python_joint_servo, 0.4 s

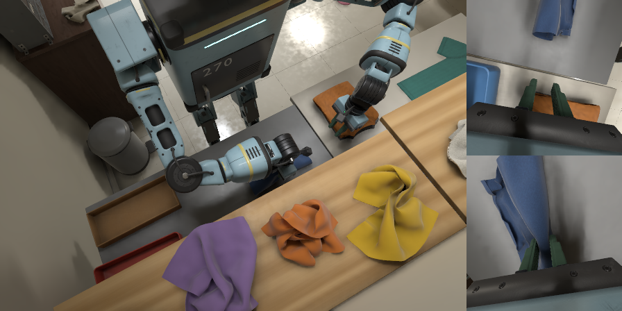R joints 73 9 -95 90 60 -81 -5, 365 21 42, 1 -1 -100, 100 -1 1, 21. L joints 70 67 -85 120 76 -64 -38, 343 263 107, -1 -26 -97, -100 1 1, 28. Torso joints 498. Base. Camera 610 -234 1045, -35 13 -93, 47 88 -6
right.servo_j([1.268, 0.158, -1.663, 1.569, 1.047, -1.419, -0.086])
right.gripper.move(0.021)
left.servo_j([1.214, 1.161, -1.475, 2.092, 1.329, -1.109, -0.666])
left.gripper.move(0.028)
torso.move(0.498)
base.move(0.000, 0.000, 0.000)

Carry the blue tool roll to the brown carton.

right.servo_j([1.273, 0.161, -1.660, 1.578, 1.050, -1.425, -0.083])
right.gripper.move(0.016)
